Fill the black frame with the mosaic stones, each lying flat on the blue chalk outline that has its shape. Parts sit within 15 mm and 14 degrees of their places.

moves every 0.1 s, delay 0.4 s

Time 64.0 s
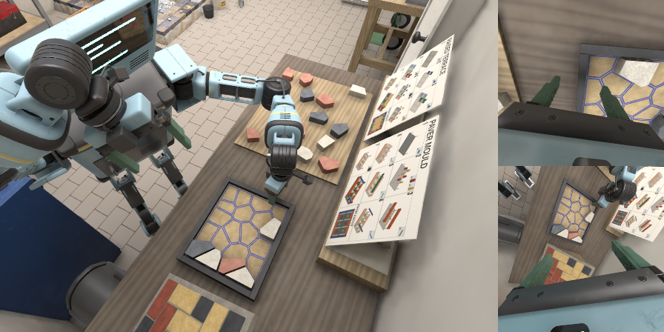C556 R458610332537593504590463523110e376603319 L525713370500600500440500420076e524668446

L518499559501510500500
L519500560501510500500
L519500560500510500500
L518500560500510500500
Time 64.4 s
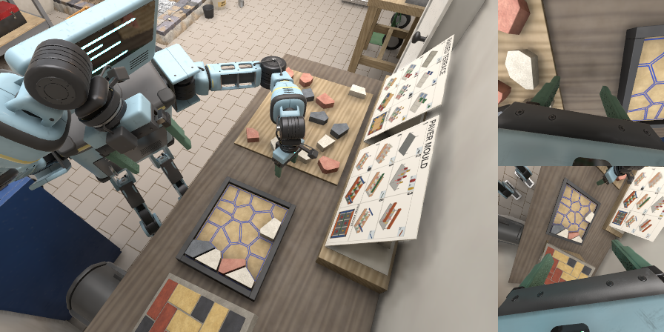C556 R458610332537593504590463523110e376603319 L534713397500600500429500430076e521665473

L518500560501510500500e474488536
L519500561501510500500
L519499560500510500500
L518499560500510500500
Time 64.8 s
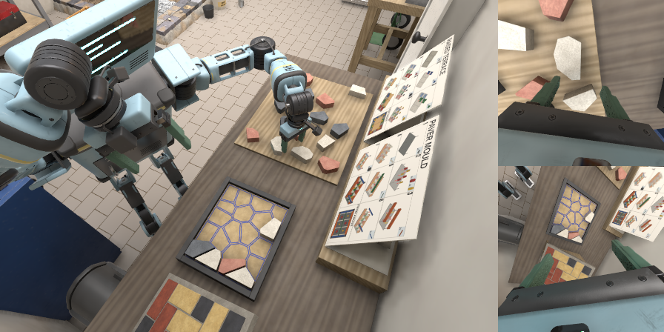C556 R458610332537593504590463523110e376603319 L543712426500600500418500443076e508657498

L518500560501510500500
L519500561501510500500e483496514
L519501561500510500500e486498511
L518502559500510500500e490499508
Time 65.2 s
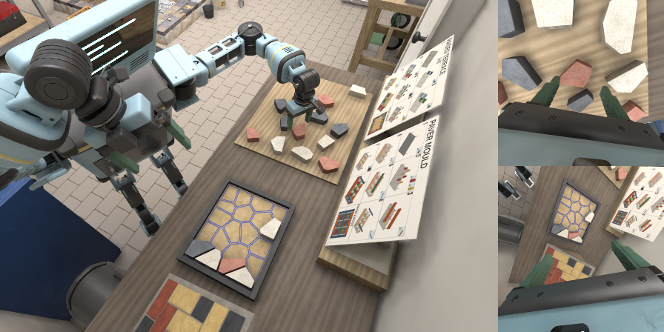C556 R458610332537593504590463523110e376603320 L551712453500600499410499456076e497652510

L516505556501509500500e495500504
L515506548501508500500e499501501
L511505536501507500500
L508502524
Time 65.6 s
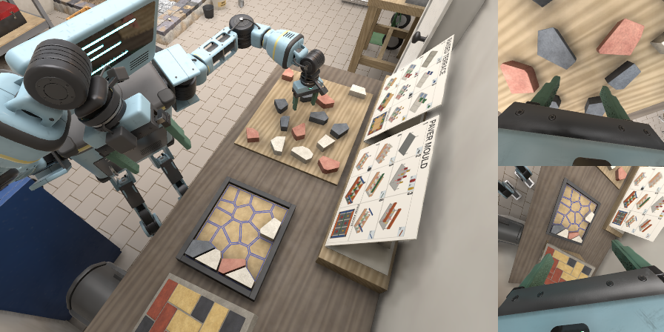C556 R458610332537593504590463523110e376603320 L560713479499600499405499470076e491651515

L504502512501502500500
hold
L500500500
hold
